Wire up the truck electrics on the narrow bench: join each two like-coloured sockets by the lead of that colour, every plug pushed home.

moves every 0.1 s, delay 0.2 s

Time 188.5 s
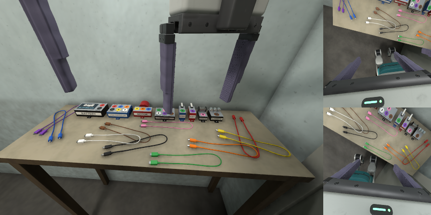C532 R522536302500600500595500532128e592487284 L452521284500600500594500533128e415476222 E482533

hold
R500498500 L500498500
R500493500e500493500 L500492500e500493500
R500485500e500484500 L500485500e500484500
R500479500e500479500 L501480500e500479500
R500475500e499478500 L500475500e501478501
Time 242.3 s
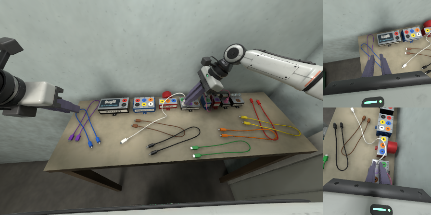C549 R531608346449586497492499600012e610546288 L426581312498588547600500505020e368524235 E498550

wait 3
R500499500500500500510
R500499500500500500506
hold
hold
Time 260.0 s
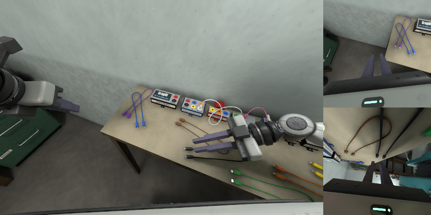C549 R531606290414552503496500400021e640543241 L426580312497588547600500505021e367529236 E498550

hold
hold
R497505503
R495510505500499500500
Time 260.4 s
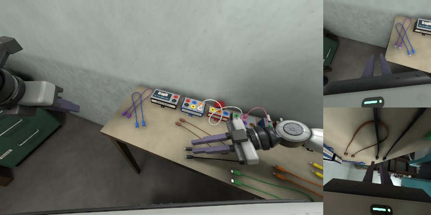C549 R531608290414550505494500400021e640543240 L426580312497588547600500505021e367529236 E498550

R495512503
R497511501
R498508500
R499505500
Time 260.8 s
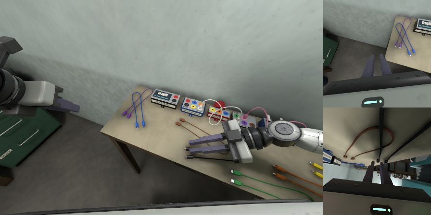C549 R529612292413550504495500400021e639546244 L426580312497588547600500505021e367529236 E498550

hold
hold
R500500500500500500479
hold
hold
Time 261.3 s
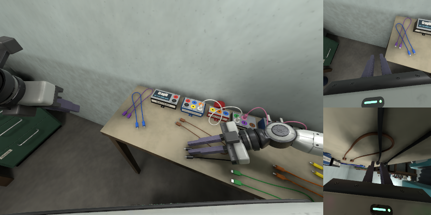C549 R529614292413550505495500400021e638547245 L426580312497588547600500505021e367529236 E498550

hold
hold
hold
R500492500
R500483500
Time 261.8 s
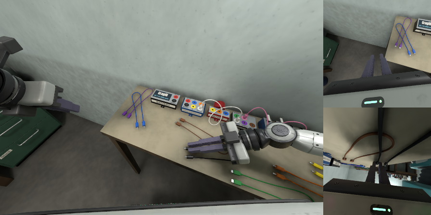C549 R529614292413550505495500400011e638547245 L426580312497588547600500505021e367529236 E498550

R500476500
R500475500
R500484499
R500495500
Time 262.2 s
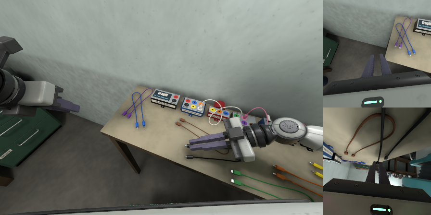C549 R529606292414550505494500400011e639545243 L426580312497588547600500505021e367529236 E498550

R500499500500500500500
R500500500
hold
R499500501500500499500
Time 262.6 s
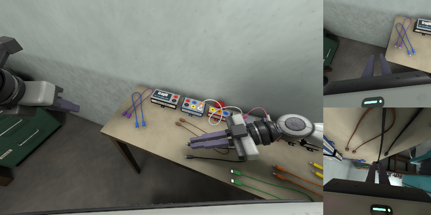C549 R529604291414550505494500400011e639543241 L426580312497588547600500505021e367529236 E498550

R498495507500501492500
R498490513499503484500
R498488518498504479500e493494530
R498487522497505476500
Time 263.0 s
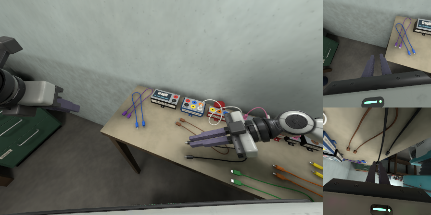C549 R528602293418557505494500400011e639543243 L426580312497588547600500505021e367529236 E498550

R498487524497506474500
R498487526496507474500
R498490521497506479500
R499495512498503487500e480482529
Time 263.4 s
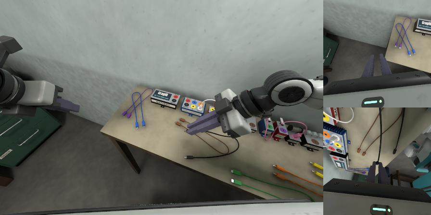C549 R527596303445583508487500401011e633539261 L426580312497588547600501505021e367529236 E498550

R497497504499501493500e486475516
R496498502498500495500e484455511
R500498506499501494500e481444506
R503497509499502494500e480454504
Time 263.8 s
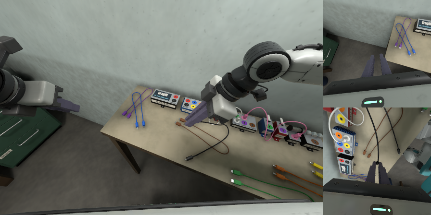C549 R526594308462592507483500402011e623531276 L426580312497588547600501505021e367529237 E498550

R502497508499502494500e481469505
R500498507499502494500e481476507
R500498506499502493500e480479507
R500496513497503487500e464472514
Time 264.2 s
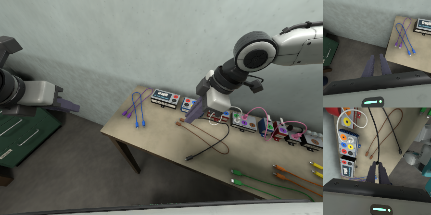C549 R526593311471595506480500402011e614511279 L426580312497588547600500505021e367529236 E498550

R500495522495504479500e441470523
R501494528494505474500e429479527
R502495529493506473500e427493526
R504497529492505473500e427506523
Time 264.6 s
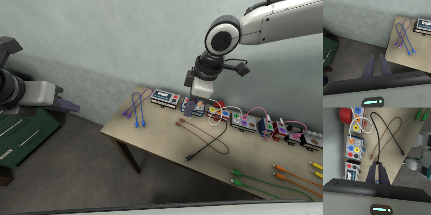C549 R526591318495600501475500403011e597500285 L426580312497588547600501505021e367529237 E498550

R506498529492505473500
R506499531493505477500
R506501532495503482500
R507508528497502488500
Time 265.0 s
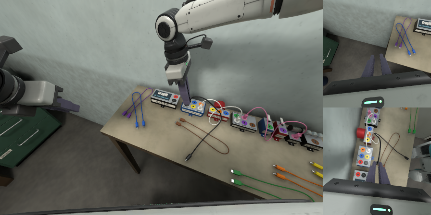C549 R528589331534593487467499406011e565502295 L426580312497588547600501505021e367529236 E498550

R506520522
R504525515
R502522507
R501514502
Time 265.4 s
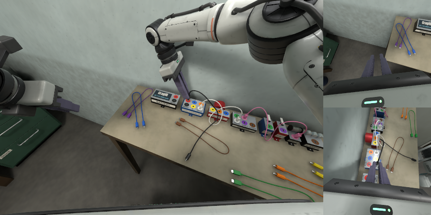C549 R530595342547586481464500407011e548516300 L426580312497588547600500505021e367529236 E498550

hold
hold
hold
R500504500499500500500
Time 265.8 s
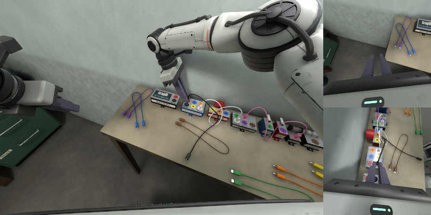C549 R531600343547587482464500407011e547521301 L426580312497588547600500505021e367529236 E498550

R500509500498500499500
R501509500
R500506500
R500506500
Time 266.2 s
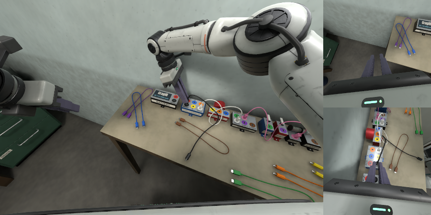C549 R531602343547586481464499407011e546523301 L426580312497588547600500505021e367529236 E498550

R500510500
R500514500
R500516500
R501515500
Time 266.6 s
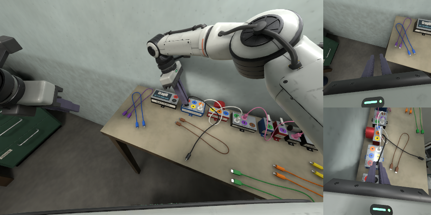C549 R531604343548586481464499407011e546525302 L426580312497588547600500505021e367529237 E498550

R500512500
R500506500
R500500500
R500499500
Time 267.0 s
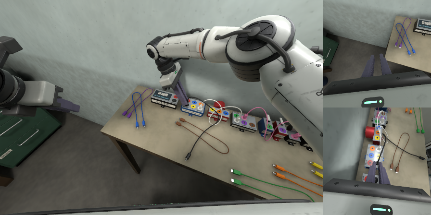C549 R531605343549585481464500407011e545526302 L426580312497588547600500505021e367529237 E498550

hold
hold
hold
hold
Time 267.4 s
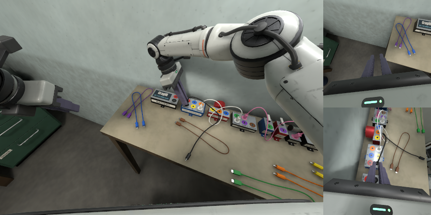C549 R531605343547586481464499407011e546525301 L426580312497588547600500505021e367529236 E498550

hold
R500499500500500500510
R500499500500500500506
hold
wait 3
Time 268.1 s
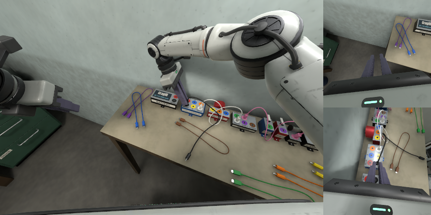C549 R531605343547586481464499407011e546525301 L426580312497588547600500505021e367529236 E498550

R498496501
R494489502
R491480504501498503500
R488471504503494508500
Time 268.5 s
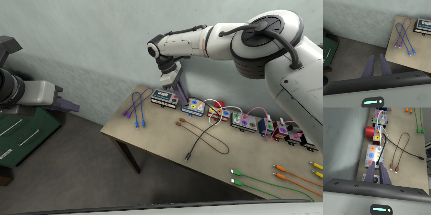C549 R531604343547586481464499407017e546525301 L426580312497588547600500505021e367529236 E498550

R490471500504490513500
R494476492504487517500
R497483483504485519500
R499493475503484521500
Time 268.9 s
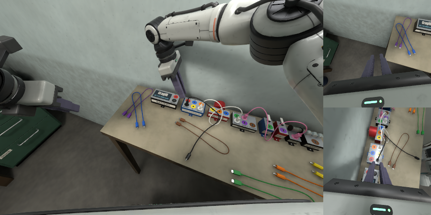C549 R526593344539591488472499404017e552515300 L426580312497588547600500505021e367529236 E498550

R501501469501484522504
R502504466500484522500e566498482
R503505466499483522500
R502507467497483522500
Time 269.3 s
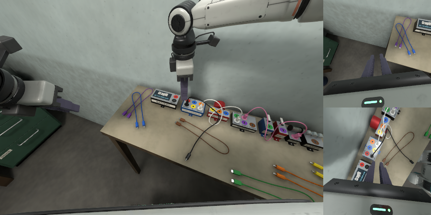C549 R526589334510599499496500400017e580504295 L426580312498588547600500505021e367529236 E498550

R503509468495484522500
R503508468494484521500
R503508468493483521500
R503509468491483521500
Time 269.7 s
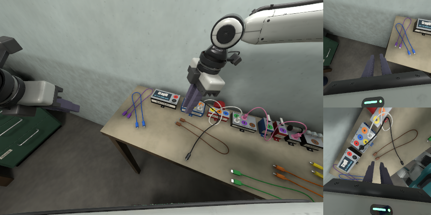C549 R527592320478597495522500402021e606512286 L426580312498588547600500505021e367529236 E498550

R504509469490483520500
R503509470489483519500
R503510470488483518500e507524496
R503511470488483518500
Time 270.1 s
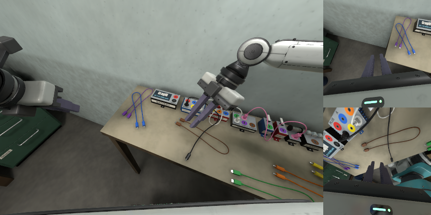C549 R528595306452584475546500411021e620526278 L426580312497588547600500505021e367529236 E498550

R502513471487483517500
R501515473485483516500
R499517477486485514500
R498518484490489510500
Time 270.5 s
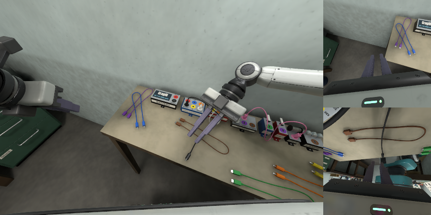C549 R530600293442562447567500426021e621538279 L426580312497588547600500505021e367529236 E498550

R498515491494494505500
R499508497
R499502500500499500500
R500500500
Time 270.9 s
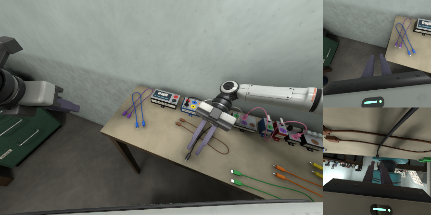C549 R529607285444542429579500438021e615549284 L426581312497588547600500505021e367529236 E498550

R500500500500500500500
R499502500
R496508498
R494512497
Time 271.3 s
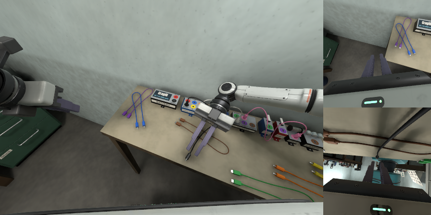C549 R529608285445542428579500439021e614549284 L426581312497588547600500505021e367529236 E498550

R496512498
R498510499e496502503
R499507499
R500504499
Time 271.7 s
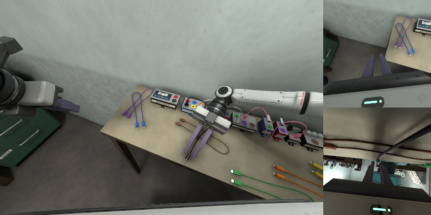C549 R527612284445542428579500439021e613551285 L426581312497588547600500505021e367529236 E498550

hold
hold
R500500500500500499479
hold
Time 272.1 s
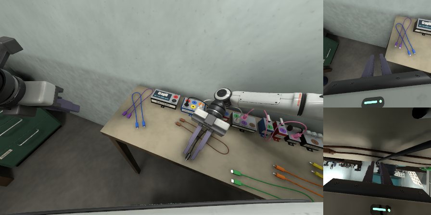C549 R527614284445542428579500439021e612552285 L426581312497588547600500505021e367529236 E498550

hold
hold
hold
hold
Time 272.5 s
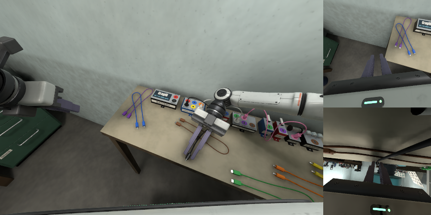C549 R527614284445543428579499439011e612551285 L426581312497588547600500505021e367529236 E498550

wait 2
R500492500
R500483500
R500476500
R500475500
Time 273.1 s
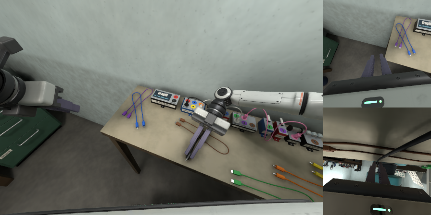C549 R527612284445543428579499439011e612551285 L426581312497588547600500505021e367529236 E498550

R500484500
hold
hold
hold
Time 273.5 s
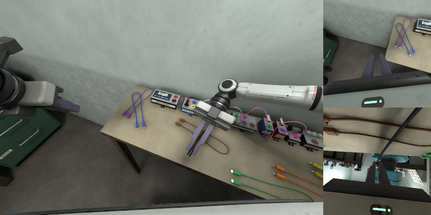C549 R527604284445543428579499439011e615547284 L426581312497588547600500505021e367529236 E498550

R498496508505504496500
R495492516511509491500
R493489521514512488500e509472494
R492489524515513485500
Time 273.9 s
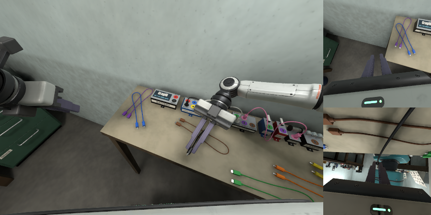C549 R526603286444549433576499435011e615546284 L426581312497588547600500505021e367529236 E498550

R492489526515514483500
R492488526514515483500
R492489526513515483500
R492491527512515481500
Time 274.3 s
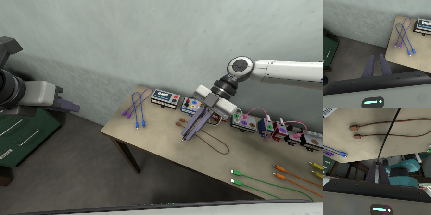C549 R523598297447574458562499421011e618533282 L426581312497588547600500505021e367529236 E498550

R492491528511515480500e472461513
R492492527510514480500
R492493528509514480500
R493494528508515479500
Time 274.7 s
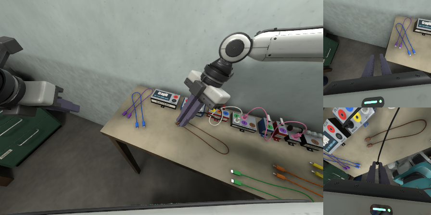C549 R519593309465592483542500409011e610518286 L426580312497588547600500505021e367529236 E498550

R494495529506515478500
R495495529505515478500
R497496530504514478500
R499497530503514478500e435494508
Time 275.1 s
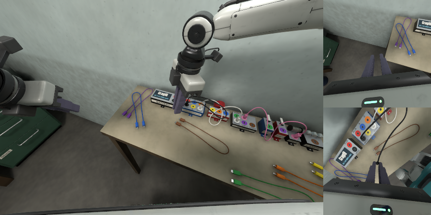C549 R516591321495600498521499402011e589504292 L426580312497588547600501505021e367529237 E498550

R500497530502514478500
R501497531501514478500
R501501531501511483500
R502505532500507488500
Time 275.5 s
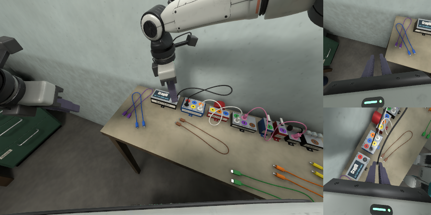C549 R516589335528596499499499400011e561502296 L426580312497588547600501505021e367529237 E498550

R502513526500503493500
R501522517e486531505
R501524509
R501519504
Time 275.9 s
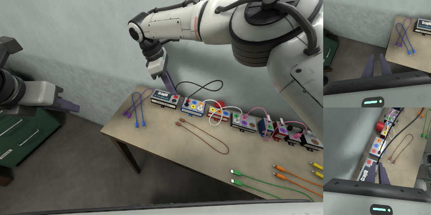C549 R516593346543590495489500401011e540516298 L426581312497588547600500505021e367529236 E498550

R500511501
R500504500
hold
hold
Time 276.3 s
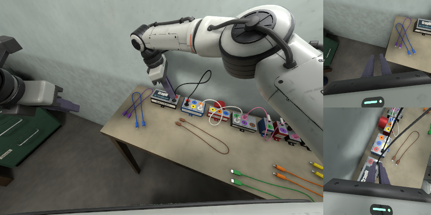C549 R516599348543590496489500401011e539523299 L426580312497588547600500505021e367529236 E498550

hold
hold
hold
hold
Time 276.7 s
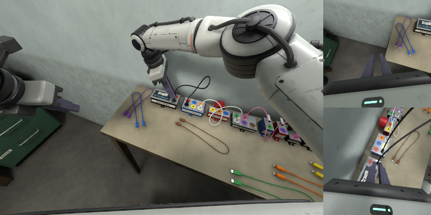C549 R516599348543590496489500401011e539523299 L426580312497588547600500505021e367529236 E498550

hold
R500504500500501500500
R500508500
R499508500
R499506500
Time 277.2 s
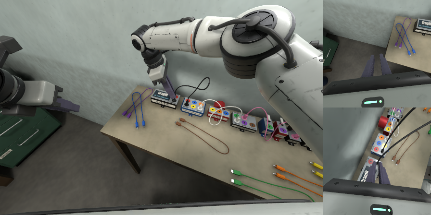C549 R516600348543590495489500401011e539524299 L426580312497588547600500505021e367529236 E498550

R500507500
R500510500
R500513500
R500516500
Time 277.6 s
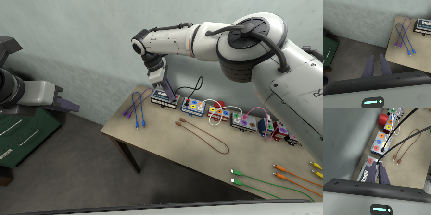C549 R516603348543590495488500401011e539526300 L426580312497588547600500505021e367529237 E498550

R500513500
R500512500e505508503
R500506500e507506504
R500500500
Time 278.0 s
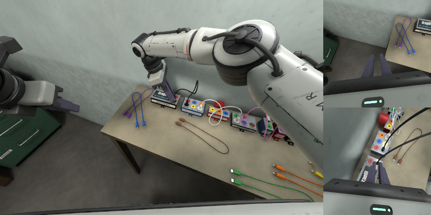C549 R516605349544590496488501401011e538528300 L426580312497588548600500505021e367529237 E498550

R500499500
hold
hold
hold
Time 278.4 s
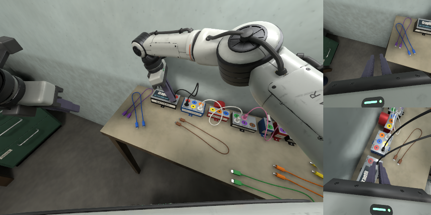C549 R516604348543590495489500401011e540528300 L426580312497588547600500505021e367529236 E498550

hold
hold
R500499500500500500510
R500499500500500500506
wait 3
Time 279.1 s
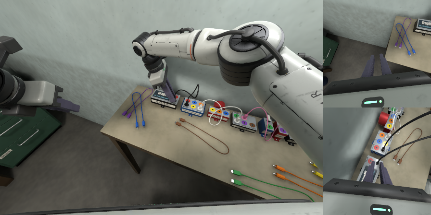C549 R516604348543590495489500401021e540528300 L426580312497588547600500505021e367529236 E498550

hold
R498497500
R496491500
R493484500
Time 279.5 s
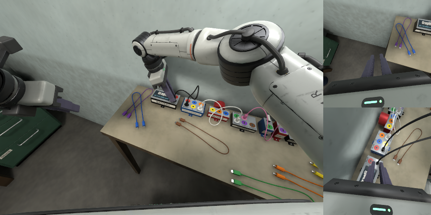C549 R516604348543590495489500401017e540528300 L426580312497588547600500505021e367529236 E498550

R490475500500500501500
R487470496500500503500
R486468487500500506500
R486474475501500508500e526467500
